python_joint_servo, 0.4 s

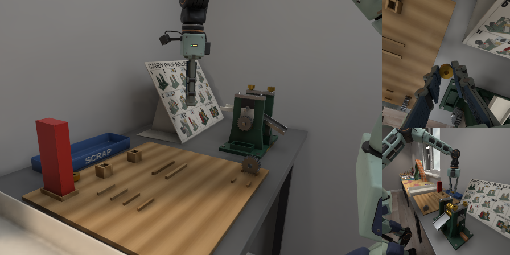R joints -8 37 -37 87 24 64 -71, 550 -161 170, 1 1 -100, 59 -81 0, 23. Torso joints 326. Base. Camera 150 548 312, 47 -84 -28, -87 -49 3
arm.servo_j([-0.132, 0.644, -0.646, 1.511, 0.422, 1.124, -1.231])
arm.gripper.move(0.023)
torso.move(0.326)
base.move(0.000, 0.000, 0.000)

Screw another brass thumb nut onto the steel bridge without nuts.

arm.servo_j([0.017, 0.511, -0.536, 1.594, 0.282, 1.114, -1.841])
arm.gripper.move(0.012)
